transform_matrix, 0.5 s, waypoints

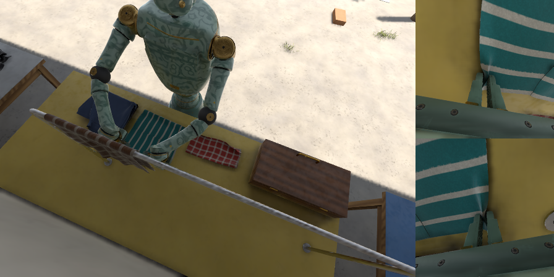R 556 -146 13, -3 1 -100, 100 -1 -3, 10. L 560 125 13, -4 1 -100, -100 1 4, 10. Base. Camera 780 395 1073, -39 -9 -92, -36 93 6
right matrix: 0.008 0.999 -0.032 0.556 1.000 -0.007 0.011 -0.146 0.010 -0.032 -0.999 0.013; gripper: 0.010
left matrix: -0.012 -0.999 -0.041 0.560 -1.000 0.012 0.007 0.125 -0.006 0.041 -0.999 0.013; gripper: 0.010
base: 0.000 0.000 0.000

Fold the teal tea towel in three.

right matrix: 0.009 0.999 -0.038 0.550 1.000 -0.009 0.009 -0.147 0.009 -0.038 -0.999 0.011; gripper: 0.000
left matrix: -0.013 -0.999 -0.038 0.553 -1.000 0.012 0.006 0.126 -0.005 0.038 -0.999 0.010; gripper: 0.006
